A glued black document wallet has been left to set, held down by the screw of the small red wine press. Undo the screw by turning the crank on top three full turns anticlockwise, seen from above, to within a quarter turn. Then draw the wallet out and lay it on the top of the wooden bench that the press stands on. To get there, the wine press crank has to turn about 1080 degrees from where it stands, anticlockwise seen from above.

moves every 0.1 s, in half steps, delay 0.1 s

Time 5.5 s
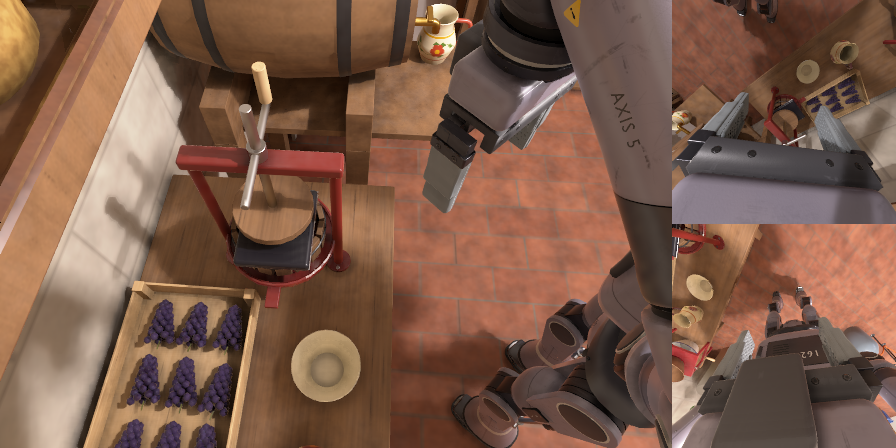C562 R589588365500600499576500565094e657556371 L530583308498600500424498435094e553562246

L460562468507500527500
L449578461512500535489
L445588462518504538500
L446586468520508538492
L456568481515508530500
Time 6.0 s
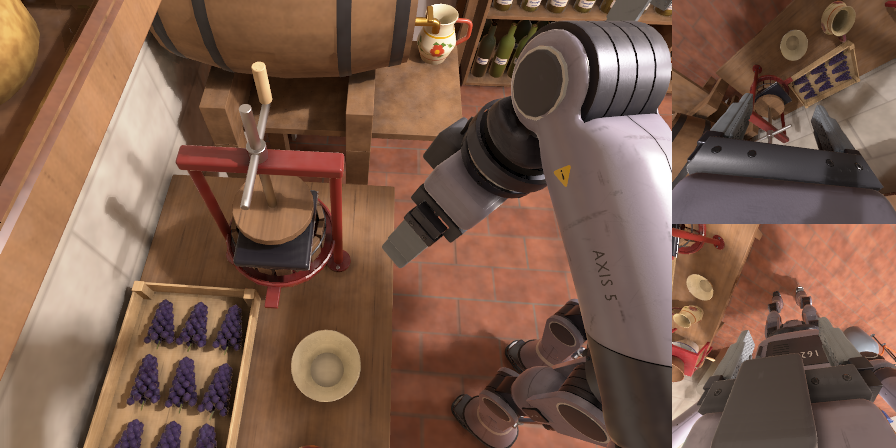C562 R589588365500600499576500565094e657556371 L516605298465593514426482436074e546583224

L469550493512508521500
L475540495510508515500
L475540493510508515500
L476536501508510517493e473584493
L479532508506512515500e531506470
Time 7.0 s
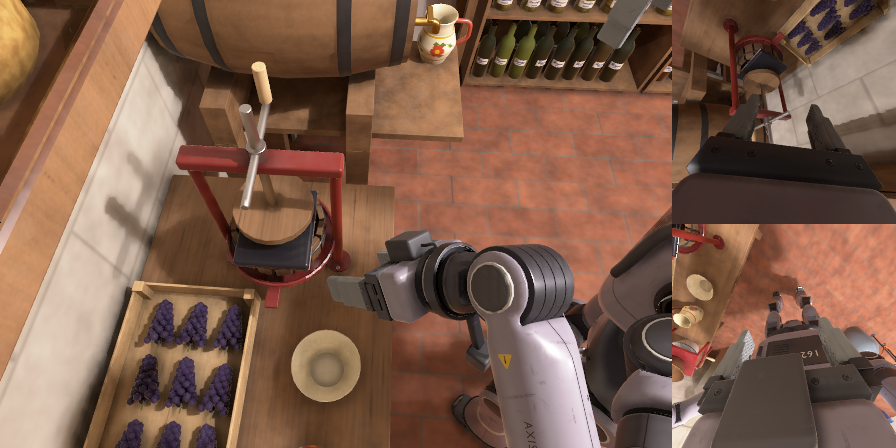C562 R589588365500600499576500565094e657556371 L503625299445575537421468448067e549604211

L471530547493530531500
L467528568484538538491
L470518578476538541500
L478506577472532537500
L487500564473524529500
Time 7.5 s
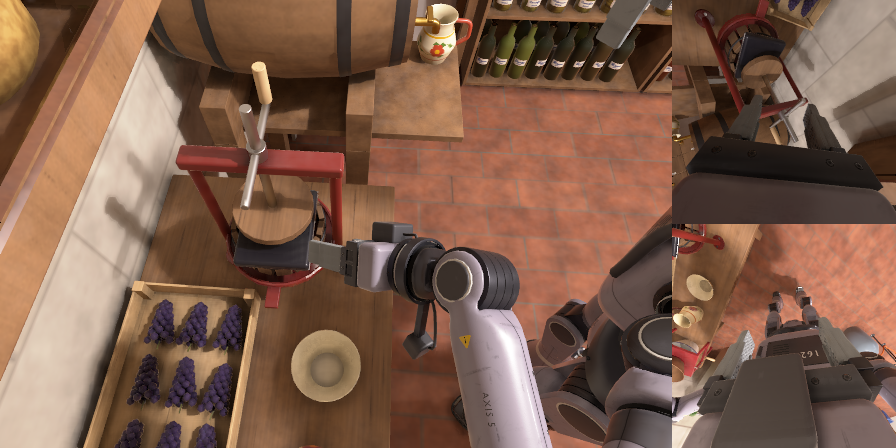C562 R589588365500600499576500565094e657556371 L496631315437562546424438480058e534614221

L488498554477518525500e428614594
L488494556473518525500e443588603
L492488569465522530500e451560620
L493486579458524535497
L495486579454524535500
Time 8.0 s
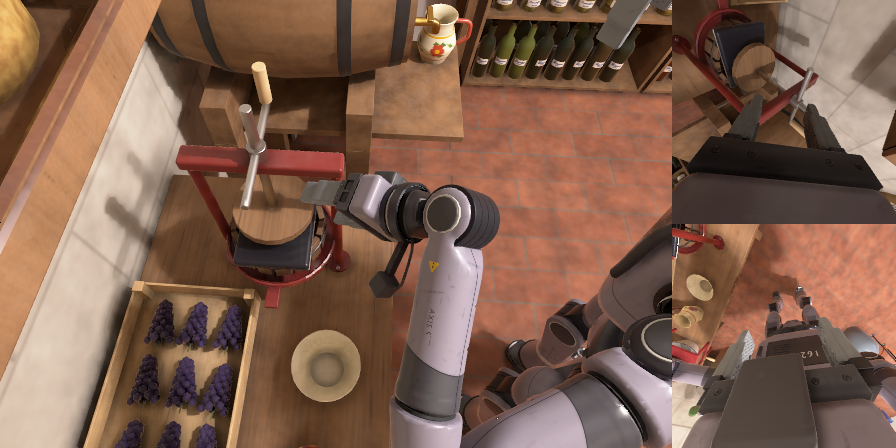C562 R589588365500600499576500565094e657556371 L492629335429557542447418521058e518636252

L494484577453522533500
L494484573453520531500
L494484571451520530500
L494484569451520528500
L494484569449518528500
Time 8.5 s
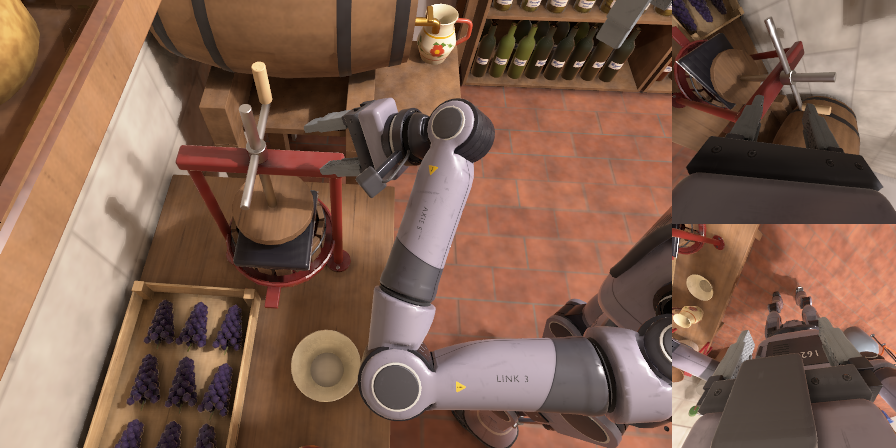C562 R589588365500600499576500565094e657556371 L490624355420552531479428566055e515631278

L493486565449518526500
L491486563448518524500
L491488561446516524500
L490490559446514522500
L486492558446512520500
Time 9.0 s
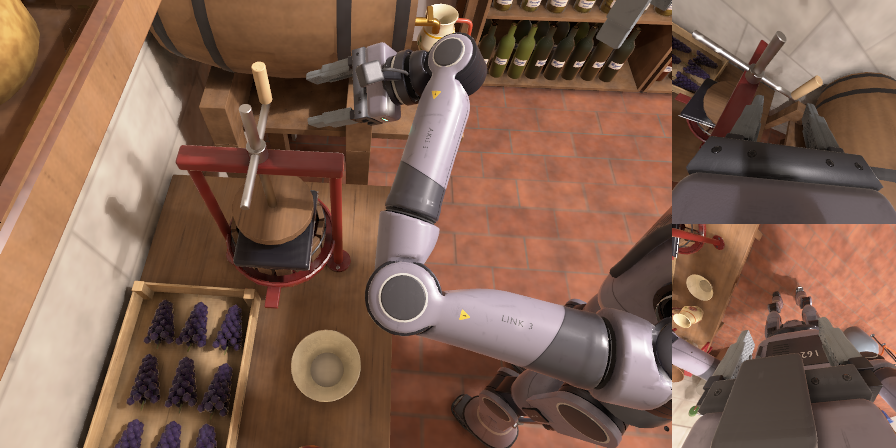C562 R589588365500600499576500565094e657556371 L488621371413545519502464593055e519621298

L483496550452512517500
L480502536463510512500
L480506522475506507500
hold
L498502502
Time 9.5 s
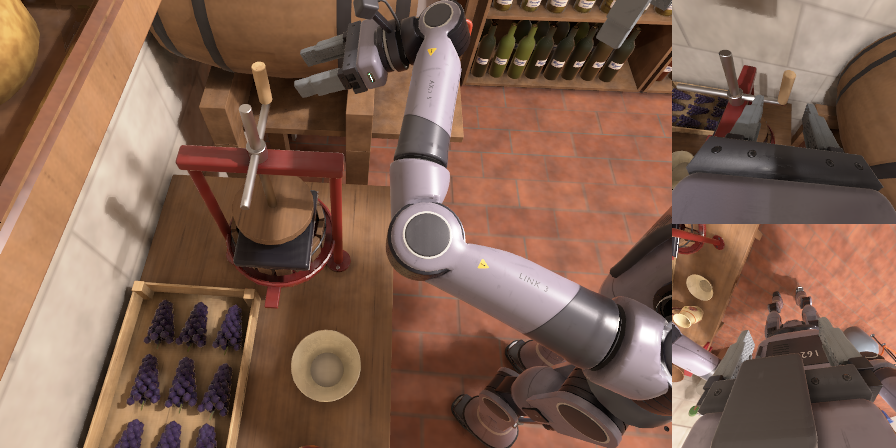C562 R589588365500600499576500565094e657556371 L483620381409540510511500599055e524617307

hold
hold
L498500500500500500500
L496502500
L476510503
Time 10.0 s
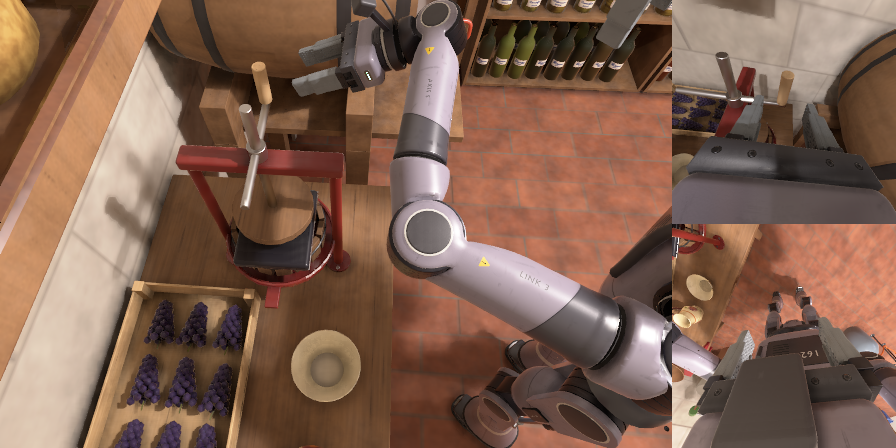C562 R589588365500600499576500565094e657556371 L482621382409540511512500599055e524617307

L452520505
L434526507
L431528510500502500500
L439526509
L452520505
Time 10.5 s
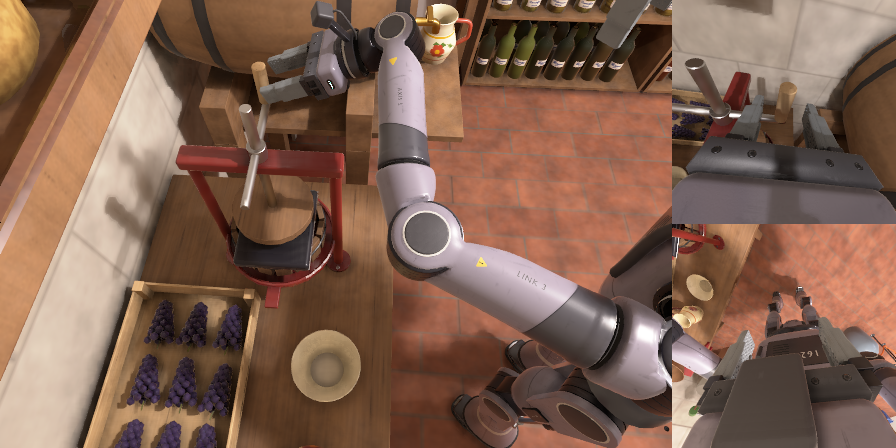C562 R589588365500600499576500565094e657556371 L466627384409540511512500599055e524620308

L474512503
L492504501
hold
L500498500500500500461
hold
hold
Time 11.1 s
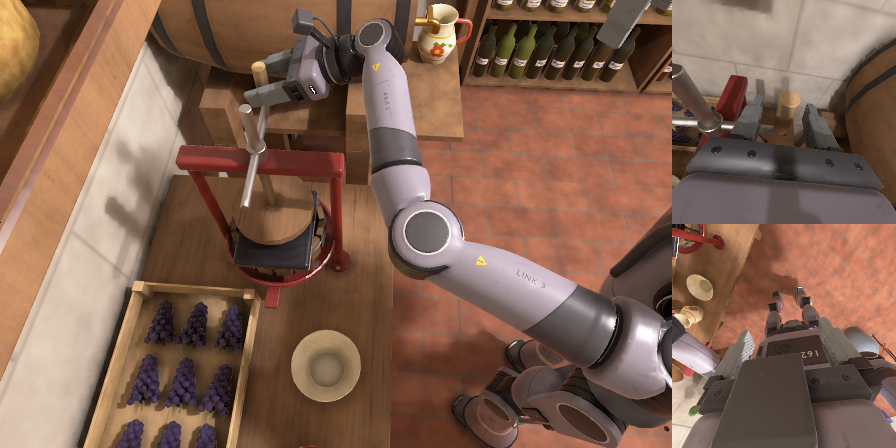C562 R589588365500600499576500565094e657556371 L463629384409540511512500599055e525620308

L500500500
hold
hold
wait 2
L480500500501496508500
L460500498502490514500
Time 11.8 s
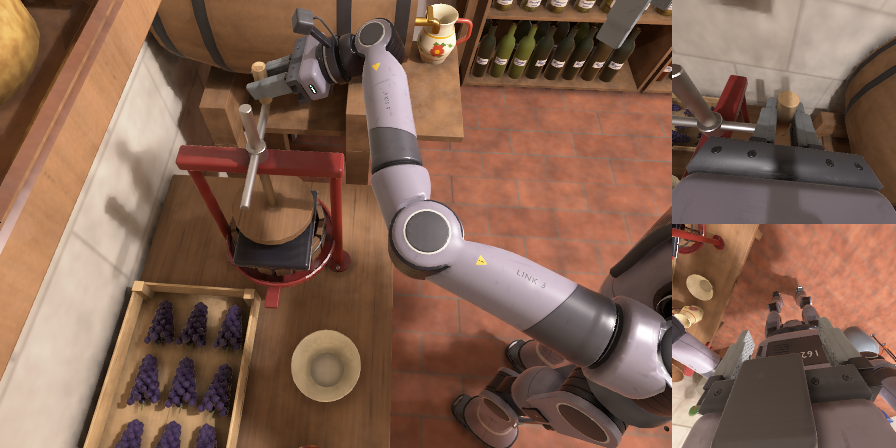C562 R589588365500600499576500565094e657556371 L461628384408538510511500599023e525620309

L443498492502486520500
L434500485501484524500
L432498471501484524500
L438498463498484522500
L449500459500484514500
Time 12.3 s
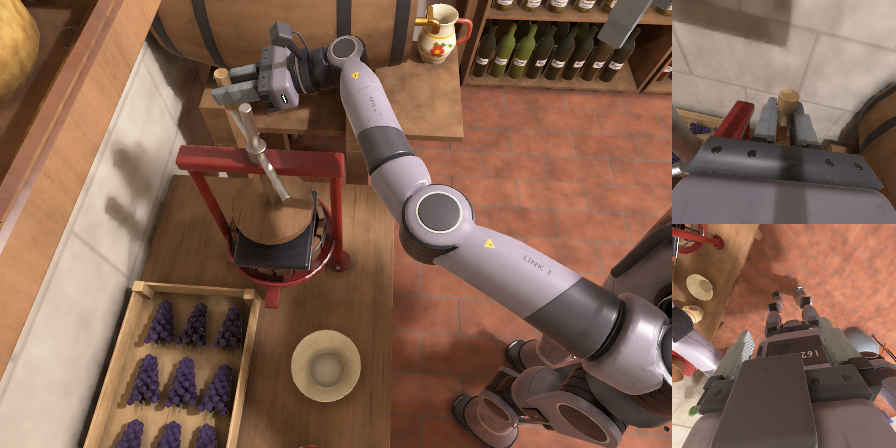C562 R589588366500600499576500565094e657556371 L445628378402517495495500600022e529622316

L466502466499490506500
L481502478500494502500
L491502489500498502526
hold
hold
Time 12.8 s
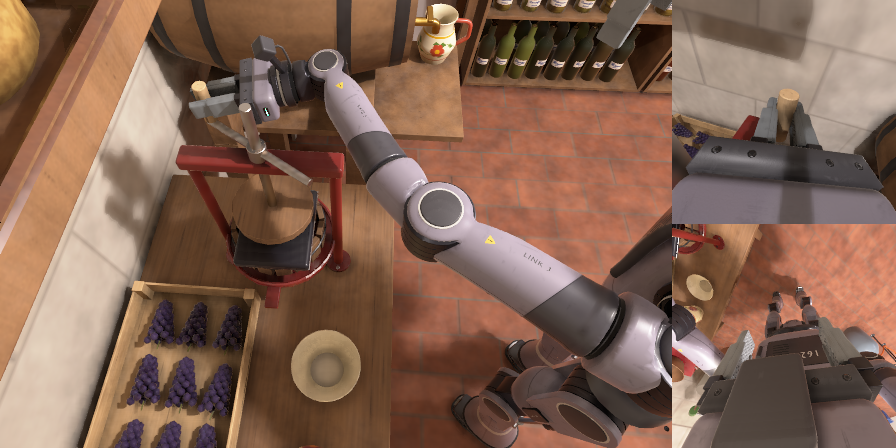C562 R589588365500600499576500565094e657556371 L440627373401513490490500600021e529623316

hold
hold
hold
hold
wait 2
L527496505
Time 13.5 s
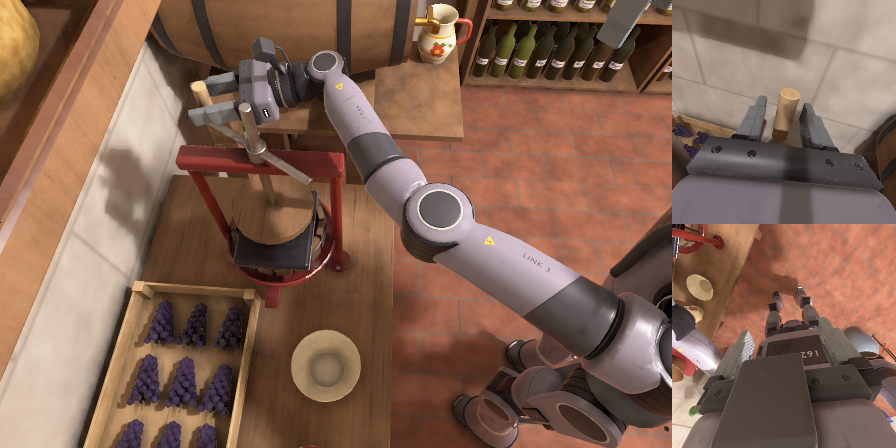C562 R589588365500600499576500565094e657556371 L440628373401514490490500600048e529623316

L555492510
L571492508500508500500
L577494508500516500500e466496443
L581496501500524500500
L582498499500530500500
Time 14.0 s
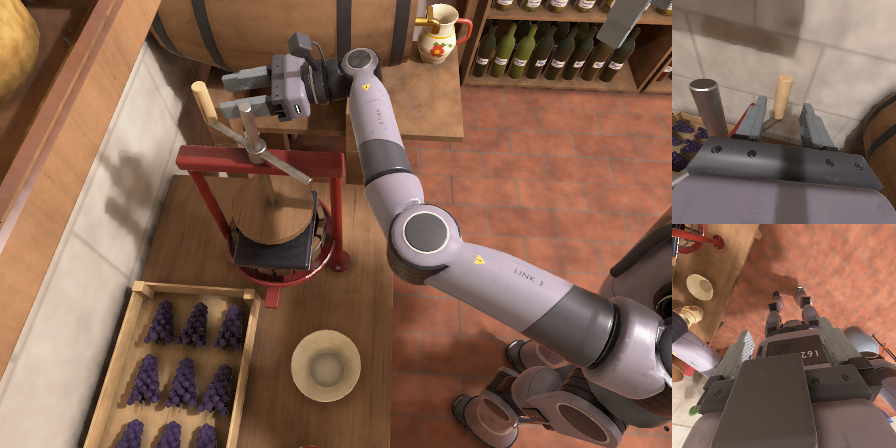C562 R589588365500600499576500565094e657556371 L457626375401513499499500600048e522623303

L573496486500532502500
L557492474500534504500
L540490459503534506500
L527490451503534508500
L514490446503534510500
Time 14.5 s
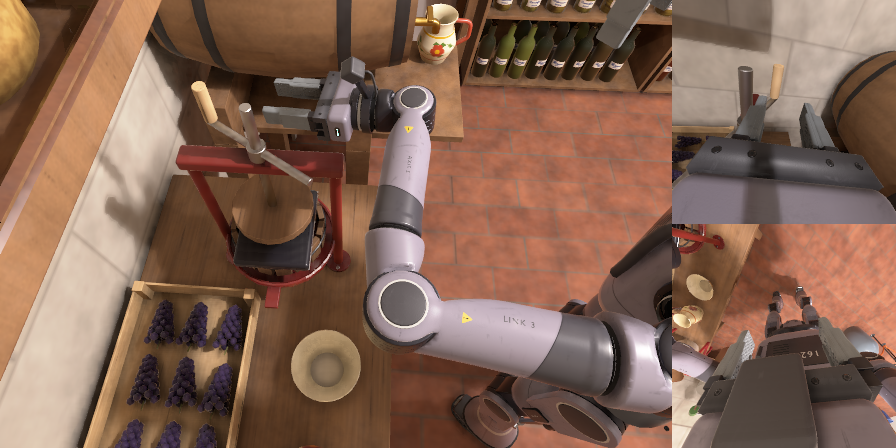C562 R589588365500600499576500565094e657556371 L474624368405509531531499595048e515624278

L500490446503534510504
L486492445505534508500
L474494447505534508505
L464496450505534508500
L459498454505534506500
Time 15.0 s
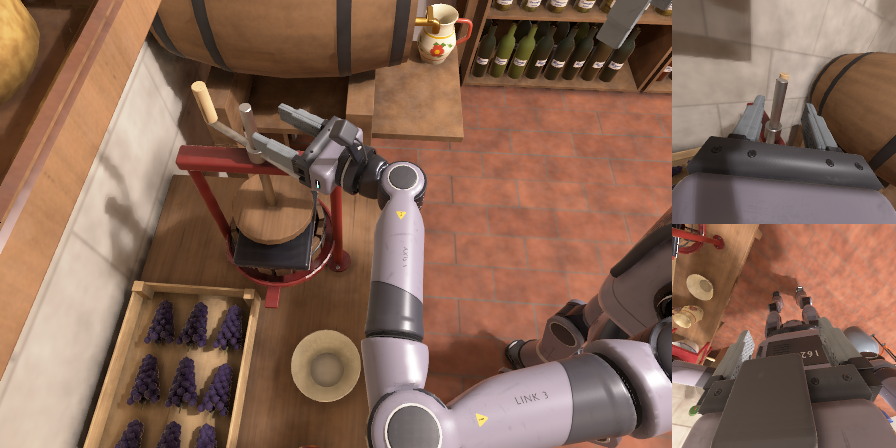C562 R589588365500600499576500565094e657556371 L471622353420501560560500580053e518624247

L452498463504534504500
L447500476502534504500
L445502490500534504500
L440506505500536502500
L442510524498536498500
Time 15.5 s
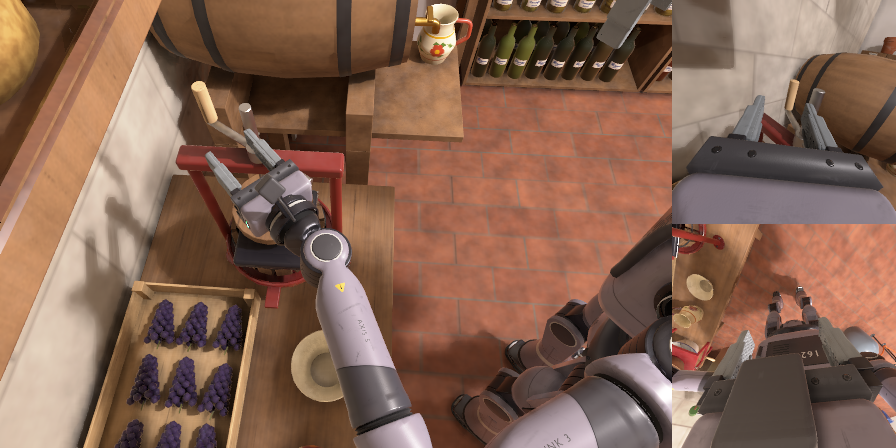C562 R589588365500600499576500565094e657556371 L457622346443496582582501557053e521626239

L449516546491534495500
L463508568489530495500
L475506583487526495500
L484508576489518495500
L488506556492510497500
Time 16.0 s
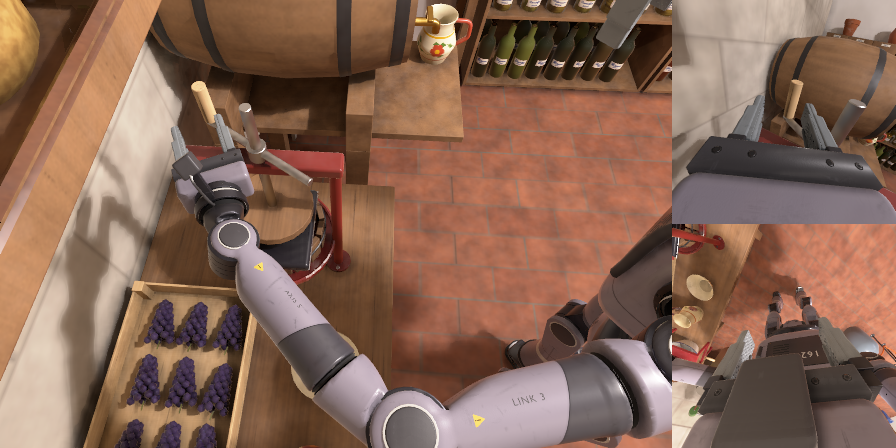C562 R589588365500600499576500565094e657556371 L445625363469506595595500531053e515625264

L491504529
L497502510498502500500
hold
L500498500
hold
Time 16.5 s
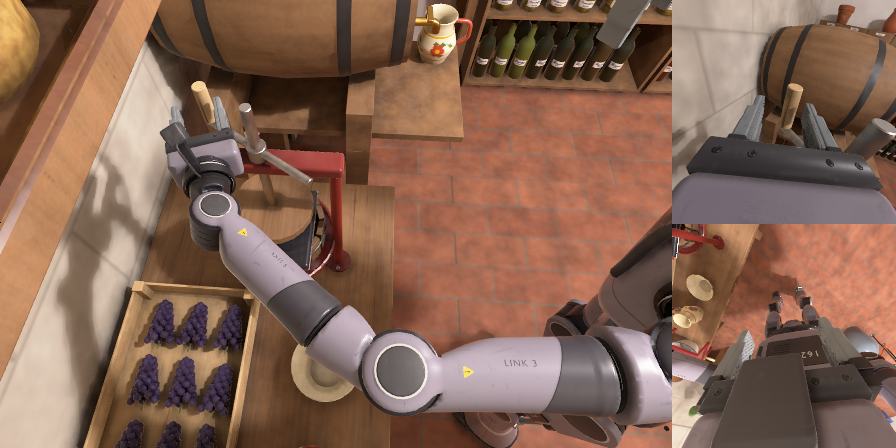C562 R589588365500600499576500565094e657556371 L444626368473509596596500527053e514625270

L498502516498500500500
L494508537496502498500
L493510547494504497500
L493510545494504499500
L497506528496502498500
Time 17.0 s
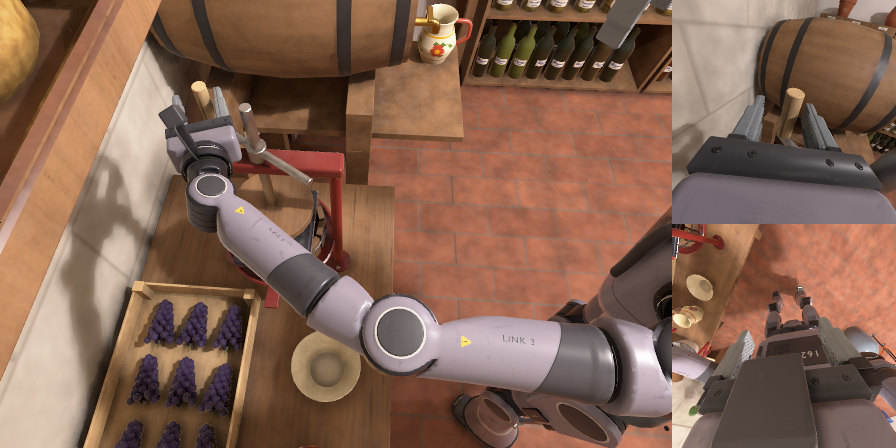C562 R589588365500600499576500565094e657556371 L443628378476514596597500524053e516623284

L499502510
hold
L500502500500500500464
hold
hold
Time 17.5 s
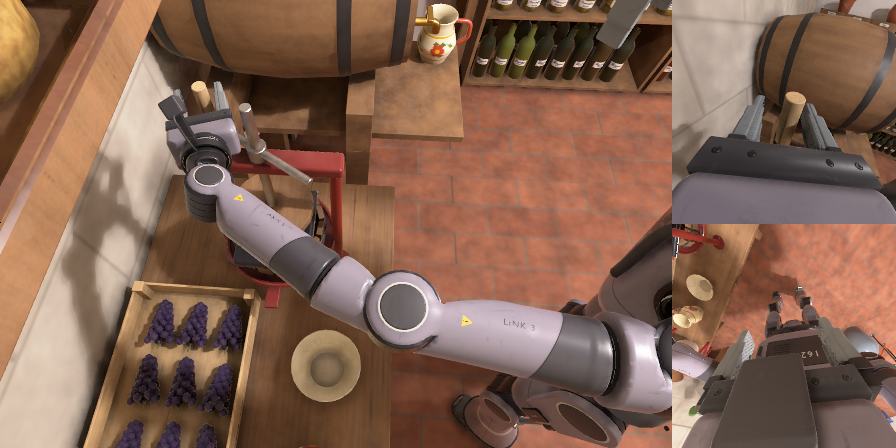C562 R589588365500600499576500565094e657556371 L442628379476514596597500525045e516623287

hold
hold
hold
hold
hold
L485500477496490500500
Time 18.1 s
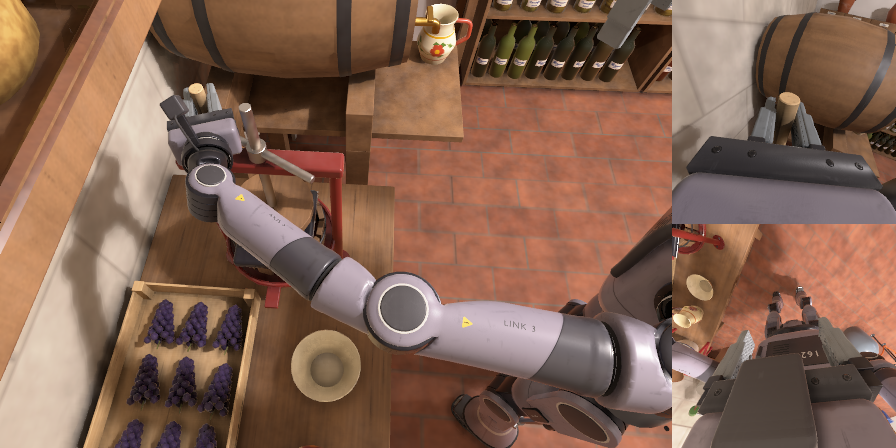C562 R589588365500600499576500565094e657556371 L443628379476514596597500525026e516623286

L475500453492482499500
L474500424483480496500
L482498411479480492500
L496496408477482490500
L508494411475482489500
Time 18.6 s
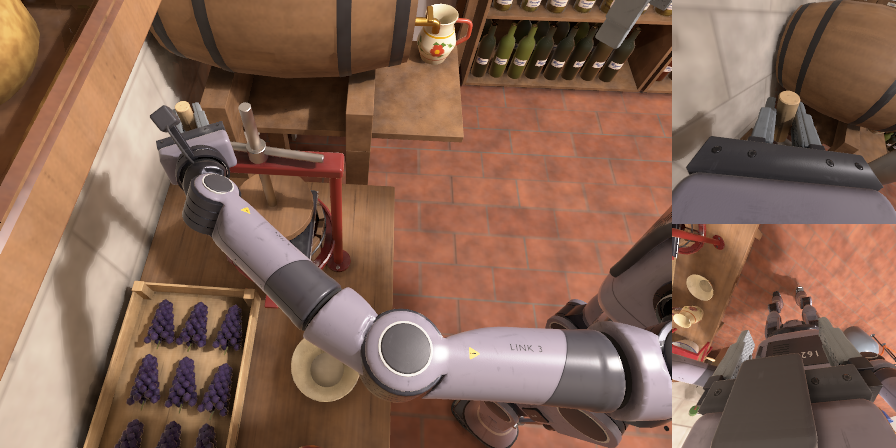C562 R589588366500600499576500565094e657556371 L439629363461529587591500541024e515614266

L522492411479480488500
L538494411481478490500
L555494419487478493500e530480408
L567494434494480499500e529510412
L578496455498482500500e524534425
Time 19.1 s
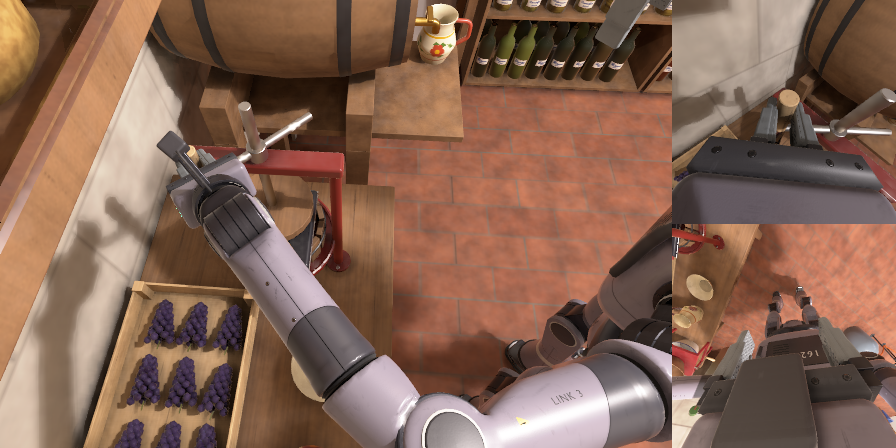C562 R589588366500600499576500565094e657556371 L450630339446547570579500561021e522607243

L587496470500480500500e518542444
L596496491500480500505
L598496513498480500500
L595496538500480500500
L585498555500480500500
